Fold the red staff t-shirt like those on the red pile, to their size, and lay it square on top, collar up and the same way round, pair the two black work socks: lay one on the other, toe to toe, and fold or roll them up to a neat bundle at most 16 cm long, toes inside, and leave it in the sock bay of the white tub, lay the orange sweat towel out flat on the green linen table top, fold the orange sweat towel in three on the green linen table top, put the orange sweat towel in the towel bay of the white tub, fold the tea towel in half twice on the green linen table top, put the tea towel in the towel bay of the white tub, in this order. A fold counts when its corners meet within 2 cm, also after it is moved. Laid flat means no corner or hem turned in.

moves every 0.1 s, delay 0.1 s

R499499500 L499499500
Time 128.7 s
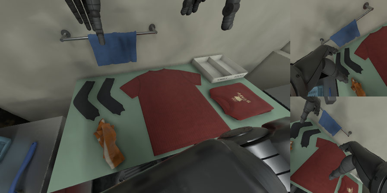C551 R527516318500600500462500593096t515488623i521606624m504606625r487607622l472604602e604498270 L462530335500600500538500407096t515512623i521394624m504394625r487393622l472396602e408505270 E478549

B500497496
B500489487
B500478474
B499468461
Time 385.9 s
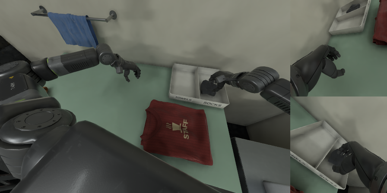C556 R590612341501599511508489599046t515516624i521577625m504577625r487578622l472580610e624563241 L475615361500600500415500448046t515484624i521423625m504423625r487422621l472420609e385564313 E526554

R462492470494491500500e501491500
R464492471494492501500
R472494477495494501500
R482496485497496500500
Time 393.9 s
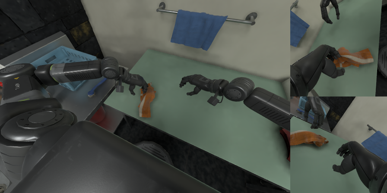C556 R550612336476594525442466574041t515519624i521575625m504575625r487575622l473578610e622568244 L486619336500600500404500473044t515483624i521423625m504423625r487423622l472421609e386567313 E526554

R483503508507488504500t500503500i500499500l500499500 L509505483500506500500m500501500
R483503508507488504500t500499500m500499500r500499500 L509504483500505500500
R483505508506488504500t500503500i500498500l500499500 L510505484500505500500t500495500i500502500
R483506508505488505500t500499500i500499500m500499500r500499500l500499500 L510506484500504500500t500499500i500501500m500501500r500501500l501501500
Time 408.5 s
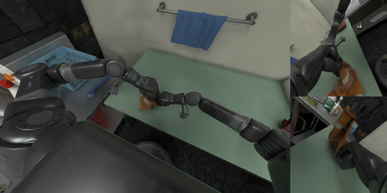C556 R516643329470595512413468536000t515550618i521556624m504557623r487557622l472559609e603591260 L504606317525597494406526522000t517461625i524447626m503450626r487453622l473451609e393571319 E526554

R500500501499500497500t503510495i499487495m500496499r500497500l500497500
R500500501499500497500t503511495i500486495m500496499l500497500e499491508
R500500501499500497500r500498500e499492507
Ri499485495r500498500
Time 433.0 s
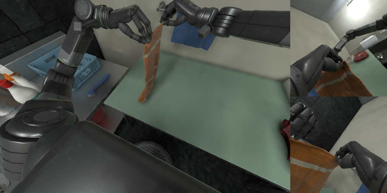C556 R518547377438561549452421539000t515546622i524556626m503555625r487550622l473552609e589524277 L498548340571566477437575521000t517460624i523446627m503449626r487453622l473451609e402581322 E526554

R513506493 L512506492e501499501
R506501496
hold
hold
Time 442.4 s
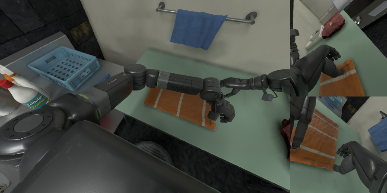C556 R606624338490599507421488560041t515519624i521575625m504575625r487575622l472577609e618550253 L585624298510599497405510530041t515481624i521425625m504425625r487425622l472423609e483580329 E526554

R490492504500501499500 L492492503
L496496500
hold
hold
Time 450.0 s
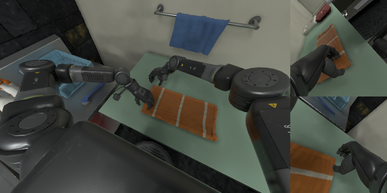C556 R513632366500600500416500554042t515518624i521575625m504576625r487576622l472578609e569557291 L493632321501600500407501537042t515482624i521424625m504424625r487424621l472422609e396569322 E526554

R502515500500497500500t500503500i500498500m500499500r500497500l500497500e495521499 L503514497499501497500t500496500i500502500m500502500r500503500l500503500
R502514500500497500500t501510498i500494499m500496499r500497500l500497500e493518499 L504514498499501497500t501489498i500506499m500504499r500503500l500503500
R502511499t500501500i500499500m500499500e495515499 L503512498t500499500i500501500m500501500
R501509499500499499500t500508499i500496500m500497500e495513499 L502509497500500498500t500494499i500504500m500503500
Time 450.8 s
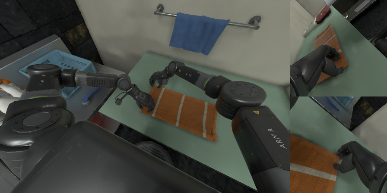C556 R513642367501600500414501551030t515526624i521570625m504571625r487572622l472575609e567569291 L494642320506600497408506538033t515477624i521429626m504429625r487428621l472425609e397573322 E526554

R500506499e497511498 L500505500
R501505499 L500504499
Rm500501501 L500503499i500500499
hold
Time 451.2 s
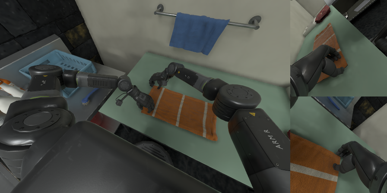C556 R513644367501600500414501551033t515523624i521572625m504571624r487572622l472575609e566572290 L494643320506600498408507538033t515477624i521429626m504429625r487428621l472425609e398574322 E526554

Lm500499500
hold
Rt500498500
Rt500501500r500496500l500496500 L501503499i500499500r500504500l500504500
R502502498t500508499i500497500m500499500r500494500l500494500 L501503499500500499500t501491499i500504500m500502500r500505500l500506500
R503502497t501517496i500492498m500496499e502506498 L502503498t502481495i500509498m500505498
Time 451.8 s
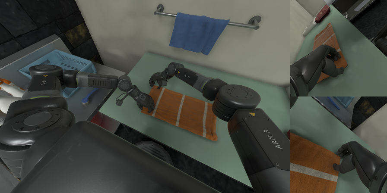C556 R513644367501600500414501551033t515523624i521572625m504571625r487570622l472572609e566572291 L494644320506600498408506538034t515477624i521428625m504429625r487430621l472428609e398574322 E526554

R504502497t502527492i500487497m500493498e503507497 L503503498499500499500t503471491i499514497m500508498
Rt503525491i500487497m500492498r500498500l501498500e502507497 L503502498499500499500t502476491i499513496m500508498r500503500l501502500
R504501497i499490498m500493499r500497500l500497500 L502501498499500499500t501487495i500510498m500506499r500504500l501503500
Rt501510497i499491498m500494500r500496500l500496500 L501500498t501491497i500509498m500506500r500504500l500504500
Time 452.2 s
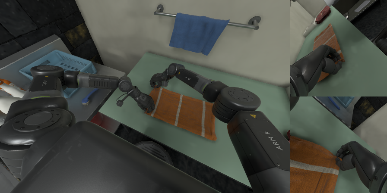C556 R514644367501600500414501551002t517546618i521562623m504564623r487566622l472568609e567574289 L495644320507600497408508538003t517455618i520438623m504436623r487434621l472432609e398575322 E526554

R504500497i499490497r500496500l500496500e503506498 L502500498499500499500t501490497i500510498r500504500l500504500
Rt501510496i500489496m501496499r500496500l500496500e502506498 L502501497499500498500t500488496i500511497m500506499r500503500l500504500
R504501497t501508497i500489497m501496499r500496500l500496500 L503501497t500488495m500507498r500504500l500504500
R504501497t501509496i500488496m500495499l500497500 L503501498500500498500t500487494i499512496l500503500
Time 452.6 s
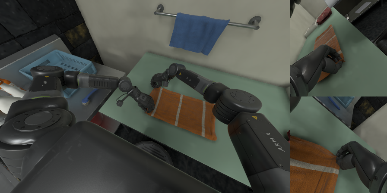C556 R515644366501600500414501551000t517548619i521562624m504561623r487561622l472563610e568576289 L496644319510599496408511538002t518455620i521439624m504439624r487439622l472437609e398575322 E526554

R504501497i499487496 L503501498t500486494i499513496m501506498r500503500l500502500
R505501497t501511495i499486496m500494499r500498500l500498500 L502501498499500498500m501506498
R505501497t501512495 L502501498499500498500l500502500
Rt501513494i500485495 L502501498498500497500t500485493i500514495m500507498r500502500
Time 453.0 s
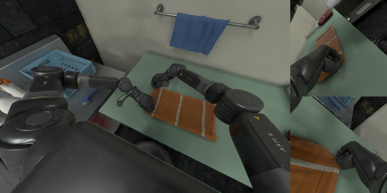C556 R515644366501600500414501551000t517548619i521561625m504559624r487558622l472560609e570576288 L497644319512599495408513538001t518455620i520439625m504440624r487442622l472440609e398576322 E526554

R504502498t501514494i500485495m501494498r500498500l500498500 L502501498t500484493
R504502498i499484495 L502501498499500498500l500501500
Rt501514493
Ri499483494m500493497r500498500l501498500 Li499515495m500507498r500501500l500501500
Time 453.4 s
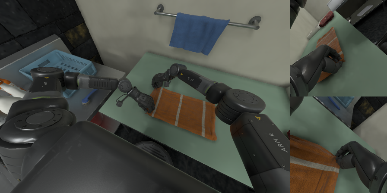C556 R516644366501600500414500551000t517548620i521561625m504558624r487556622l472558609e570576288 L498644319515599494409517538000t518455620i521439625m504441624r487444622l472442609e398576321 E526554

R503502498499500499500t501514493
Rt501515493m500493497 Lt500483492
Li500516494m501507497r500501500l500501500
Ri499483494m500493498
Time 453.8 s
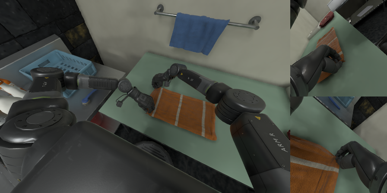C556 R516644365501600500414501551000t518548620i521561626m504557624r487554622l473556610e570575288 L498644319516599494409517538000t518455620i520439625m504442625r487445622l472443609e398576321 E526554

Rt501516492r500499500l500499500 Lr500501500
Ri499482494 Lt500482492
Ri498482493m501493497
Rr500499500l500499500
Ri498482493 Lm500508497r500501500l500501500
hold
Li500517494
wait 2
R503500498 L500501499500500502500t500481491r500501500
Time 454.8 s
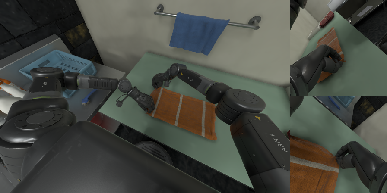C556 R516644365501600499414501551000t517548620i521561626m504555624r487552622l473554610e570575288 L498644319516599494409517538000t519455621i521439626m504442625r487445622l472444609e398576321 E526554

R503498498500500500500 L501499498501500504500
R504493497 L503496497502500507500
R505488496501500501500t501517491 L505492496504500509500l500501500
R507484495 L507489496504500510500i498518494m501508497
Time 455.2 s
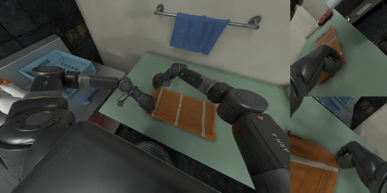C556 R517642365501600499414501551000t517548620i521560626m504555624r487552622l473554610e571575288 L498643318510599495408511538000t519455621i522439626m503442625r487446622l472444609e399576322 E526554

R508484495 L508486496504500509500r500501500
R509484495 L509485496i499518493m501508496e512493510
R510484494 L510484495t500479490i500518493m501509496r500501500l501501500
R512485493 L512485493501500501500
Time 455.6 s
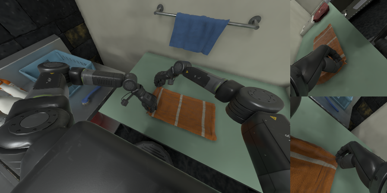C556 R520637363500600500414500551000t517548620i521560626m504555624r487552622l473554610e577571287 L500638318500600500407501538000t519456622i521440626m504443625r487447622l472445609e403574326 E526554

R513486493 L515485491
R514488493 L517484491r500501500
R514490493 L516485492i499519493
R512492494 L512488494m500509496
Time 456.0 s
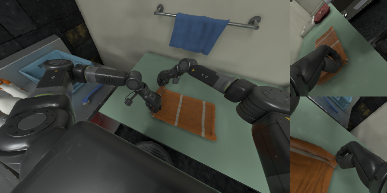C556 R525632361500600500414500551000t517548620i521560626m504555624r487552622l473554610e583568285 L506633315499600500408499538000t519456622i521439626m505443625r487448622l473446609e408573329 E526554

R507494496 L508492495
R503497497 L504496497l500501500
hold
hold
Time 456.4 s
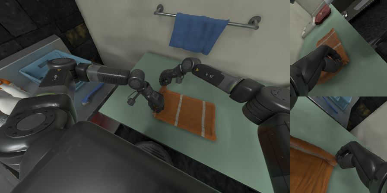C556 R527631360500600500414500551000t517548620i521560626m504555624r487552622l473554610e586567284 L509630314500600500408500538000t519456622i521440626m504443625r487448622l473447609e411573331 E526554

hold
R503496498 L503497498
R506492497500500501500 L506493496
R511486494501500501500 L511487494t500478489
R515483492501500502500 L515482492501500501500
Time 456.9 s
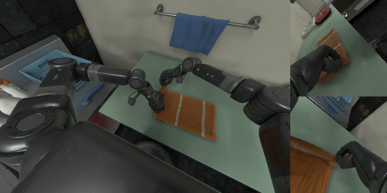C556 R528629360500600500414500551000t517548620i521560626m504555624r487552622l473554610e587566283 L510630313500600500407500538000t519456622i521440626m504443625r487448622l473447609e412573331 E526554

R518481490501500502500 L518481491501500502500
R521482489501500502500 L520482489501500502500
R521485489501500502500 L521486489501500502500
R521489490502500503500 L521489489501500502500
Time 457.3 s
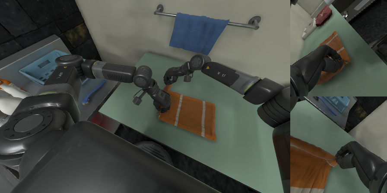C556 R534623357498600502414497551000t517548620i521560626m504555624r487552622l473554610e594564279 L516623310498600501408498538000t519456622i521440626m504443625r487448622l473447609e419572335 E526554

R520493490 L521493490501500502500
R521497489501500503500 L520496490501500502500
R521501489501499503500 L521501490501500502500e530500506
R521506490502499504500 L521506490501500503500e531501505
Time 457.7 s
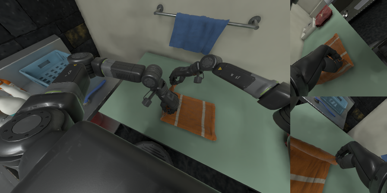C556 R542620353494600504414493551000t517548620i521560626m504555624r487552622l473554610e601563273 L523620307495600502408495538000t519456622i521440626m504443625r487448622l473447609e430572338 E526554

R520512490503500504500 L521512490501500504500e531503504
R520516490503500504500 L520516490502500504500
R520518490502500504500 L519518490502500503500
R520518490502500504500 L519519490502500503500
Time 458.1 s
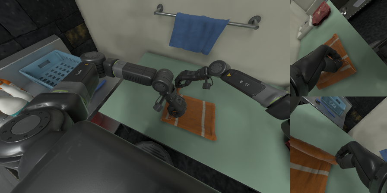C556 R549624350489599507414487550000t517548620i521560626m504555624r487552622l473554610e607568267 L531624304490599504408490538000t519456622i521440626m504443625r487448622l473447609e441573340 E526554

R519518491502500504500 L519518490501500503500
R519517491502500504500 L519517491502500503500
R518517491502500504500 L518516491502500503500
R518516491503500504500 L517516491502500503500
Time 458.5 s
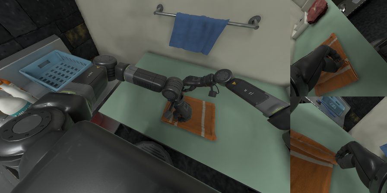C556 R557632347484598509415481549000t517548620i521560626m504555624r487552622l473554610e610575261 L538632300486599506409485538000t519456622i521440626m504443625r487448622l473447609e452577339 E526554

R517516491502500503500 L516515492501500503500
R514514493502500503500 L514514493501500502500
R510511495 L511510494501500502500
R506507496501500502500 L507507496
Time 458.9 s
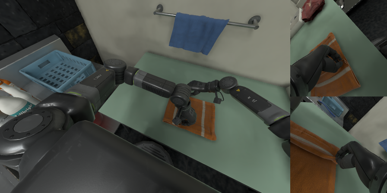C556 R562637344480597512416476549000t517548620i521560626m504555624r487552622l473554610e612580256 L544637298482598507409481537000t519456622i521440626m504443625r487448622l473447609e461580337 E526554

hold
L499501499
R499499500
hold
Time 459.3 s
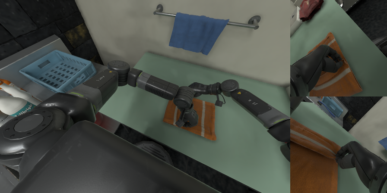C556 R565640343477596513417474548000t517548620i521560626m504555624r487552622l473554610e612582254 L547640297481598508410479537000t519456622i521440626m504443625r487448622l473447609e464581336 E526554

hold
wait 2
R497498500 L498499500
hold
L498499500
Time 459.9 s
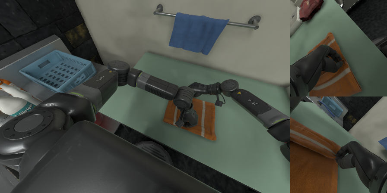C556 R565640343477597513417474549000t517548620i521560626m504555624r487552622l473554610e612582254 L546640297481598508410479537000t519456622i521440626m504443625r487448622l473447609e464581336 E526554

hold
hold
R499500499500500499500 L500500499500500499500
R500500499499500497500 L501500499
R501501498498500495500t500511495i500486495m500496498r500501500l500501500 L503501498499500497500t499485493i499515494m500506497r500499500l500498500
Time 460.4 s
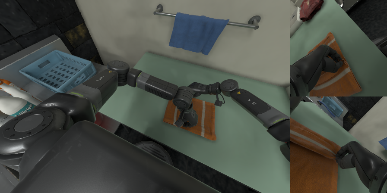C556 R565640343478597513416474549000t517548620i521560626m504555624r487552622l473554610e612582254 L546640297481598508409480537000t519456622i521440626m504443625r487448622l473447609e464581336 E526554

R501501498496500494500t499497501i500494498m500501500r500505500l500505500 L506501497498500495500t497499500i500507498m500501499r500495500l500494500
R502501497495500493500t498487504i500499500m500504501r500507500 L507502496497500494500t496508502i500502499m500498500r500493499l499492500
R504501497495500492500t497485504m500505501r500506500l500506500 L508502496497500493500t496510502i500501499m500498499r500493500l500494500
R506501496495500491500t498484503i500503500m500506501r500506500l500506500 L508502495497500493500t496512502i500498499m500495500r500494500l500494500
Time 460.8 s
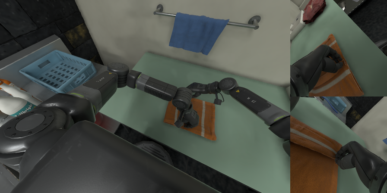C556 R566641342486599508415484550003t516541623i521559625m504558625r487558622l473559609e612579256 L549641296487599505408486538004t517461623i521441626m504442625r487443621l472440609e463583335 E526554

R508501495496500491500t499493501i500502500m500502500r500502500l500504500 L509501495497500492500i500498500m500497500r500497500l500497500
R510500494495500491500t500495500i500505500m500504500r500505500l500505500 L510501495497500492500t498509500i500495500m500495500r500495500l500495500
R511500494495500491500t501500500i500503500m500501500r500502500l500502500 L510500495497500492500i500497500m500498500r500497500l500497500
R513499493494500490500t500497500i500506499m500505500r500505500l500505500 L512500494497500491500t499506499i500495500m500496500r500495500l500495500
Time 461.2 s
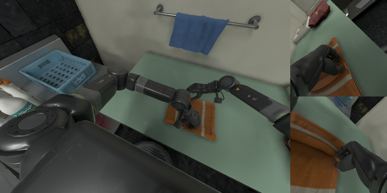C556 R570642340498600502414497550019t515530625i521564626m504563625r487563622l473565610e612575258 L554642294497600501408497538022t514474625i521438625m504437625r487437622l472435609e462587334 E526554

R514499492494500490500t500499500i500502499m501503500r500502500l500502500 L513500493497500491500t500503499m500497500
R516499492495500492500t500496500i500505499m501506500r500505500l500505500 L515500492497500492500t501503499i500496500m500496500r500496500l500496500
R517499491497500494500i500502500r500503500l500503500 L517499491497500494500i500496500m500495500r500496500l500496500
R518499491498500496500t500495500i499504500m500506500r500505500l500505500 L518500490498500496500t502499500i500496500
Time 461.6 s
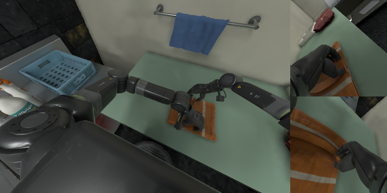C556 R576641338509599495414510550028t515527625i521571625m504569626r487568622l472570610e613570259 L559642291508600497408508538034t513482624i521433625m504433625r487432622l472430609e462590332 E526554

R518499490m500504499 L518500490499500497500i500497500m500497500r500497500l500497500e515502495
R517499491t500497500m500504499 L517500490t502496500
R517497491501500501500 L515498492t502496500i500501500m500501500r500501500l500501500
R515494492502500503500i500498500 L514495492500500501500t502491500i500503500m500502500r500506500l500506500
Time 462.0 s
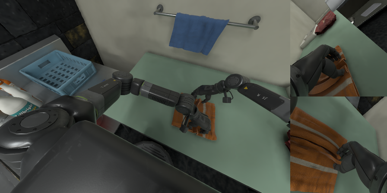C556 R583641334511599494414513550037t515523625i521575625m504574625r487571622l472573610e615569256 L566641288510599496408511538038t514483624i521429625m504429625r487429622l472427609e467591331 E526554

R515490492503500505500i500497500m500500501r500501500l500501500 L514490493501500502500t501498500i499500500m500501500r501500500l501500500
R513486494503500505500i500497500m500498501 L513486494501500502500t500497500i500498500m500498500r500497500l500497500
R513483495503500505500t500499500 L511482495501500502500i500497500r500495500l500495500
R511481496502500504500 L508480496501500502500t500499500
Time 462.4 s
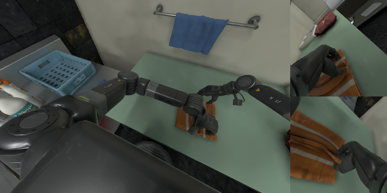C556 R588637332505600497414506550035t515523625i521572625m504574625r487572622l472574610e618569251 L571638286508600497408509538034t515479624i521429625m504429625r487429622l472427609e473590329 E526554

R509481497502500504500m500499500 L507480497501500502500
R506484498502500503500 L504484498501500502500
R504489498 L502489499
L500494499
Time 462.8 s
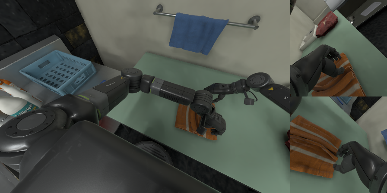C556 R592631331500600500414500550035t515522625i520572625m504572625r487572622l472574610e620568247 L574631285505600498408505538035t515478624i521428625m504428625r487427622l472425609e478585329 E526554

hold
hold
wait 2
R498499500
R497499501 L497499500 B500499500
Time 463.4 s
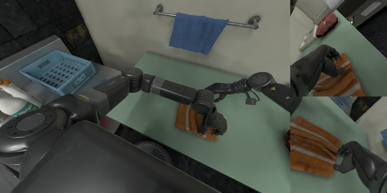C556 R592631331500600500414500550035t515522625i520572625m504572625r487572622l472574610e621567246 L574631285505600498408505538035t515478624i521428625m504428625r487427622l472425609e479585329 E526554

R496498501 L496499501 B500497500
R495498501 L494499502 B500495500
R493499502 L493499503 B500493500
R491499503 L491499504 B500492500
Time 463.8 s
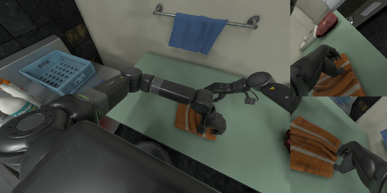C556 R591630331500600500414500550035t515522625i520572625m504572625r487572622l472574610e620567247 L573631285505600498408505538035t515478624i521428625m504428625r487427622l472425609e478585330 E526554

R490499504 L490499504 B500491500
R488498505 L489499504 B500490500
R486499505 L487499505 B500488500
R486499505 L486499506 B500487501
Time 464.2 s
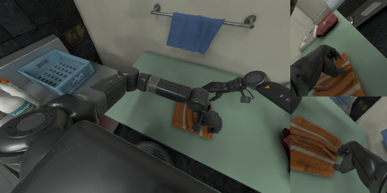C556 R588631333500600500414500550035t515522625i520572625m504572625r487572622l472574610e620567249 L570631287505600498408505538035t515478624i521428625m504428625r487427622l472425609e475585331 E526554

R486499506 L486499506 B500486501
R485498507 L485499507 B500485500
R484499507 L484499507 B500484500
R483499507 L482499507 B500484500
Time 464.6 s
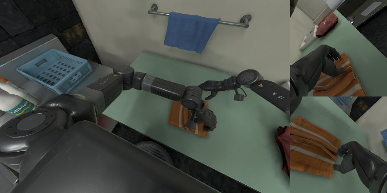C556 R582631336500600500414500550035t515522625i520572625m504572625r487572622l472574610e617568252 L564631290505600498408505538035t515478624i521428625m504428625r487427622l472425609e469585333 E526554

R482499507 L482499507 B499483500
R482498508 L482499507 B499483500
R482498507 L482499507e483495506 B500483500
R482498508 L482499508 B500483500
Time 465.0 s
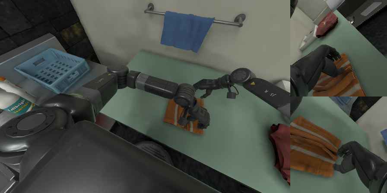C556 R576631339500600500414500550035t515522625i520572625m504572625r487572622l472574610e615568255 L558631293505600498408505538035t515478624i521428625m504428625r487427622l472425609e462585335 E526554

R483499508 L483499509 B500483500
R483499508 L483499508 B500484501
R484499506 L483499507 B500484501
R483499507 L483499507 B500484500
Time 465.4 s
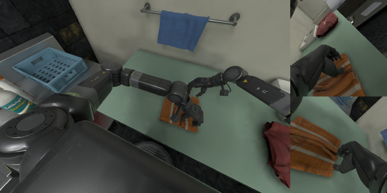C556 R570630342500600500414500550035t515522625i520572625m504572625r487572622l472574610e613568259 L551630296505600498408505538035t515478624i521428625m504428625r487427622l472425609e455583337 E526554

R485499506 L485499506 B500485500
R486499506e493497509 L486499505 B500487500
R487499505 L487500506 B500488500
R487498505 L487499505 B500489500
